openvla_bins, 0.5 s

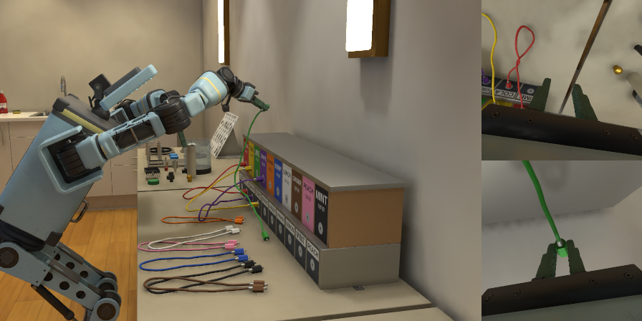R 89 -209 1874, 76 44 48, -45 -17 87, 19. L -256 -75 2167, 26 94 23, -21 -17 96, 38. Base. Camera 557, -1 -98 -19

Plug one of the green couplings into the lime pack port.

128 128 128 128 128 128 1 128 128 128 128 128 128 89 129 141 128
